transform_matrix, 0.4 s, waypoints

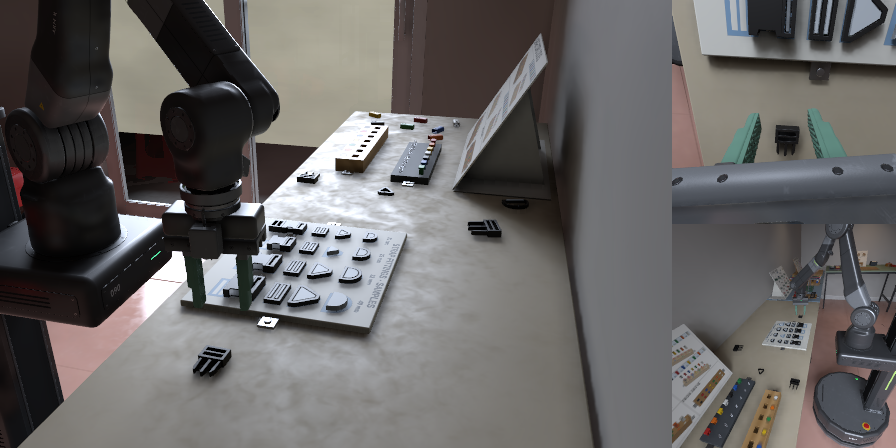R 434 -218 60, 0 1 -100, 99 13 0, 48. Base. Camera 737 -823 457, -23 88 -41, 97 25 0
matrix: -0.126 0.992 0.003 0.434 0.992 0.126 0.012 -0.218 0.012 0.005 -1.000 0.060; gripper: 0.048
base: 0.000 0.000 0.000

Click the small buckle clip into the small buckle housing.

matrix: 0.046 0.999 -0.003 0.441 0.999 -0.046 0.003 -0.263 0.003 -0.003 -1.000 0.036
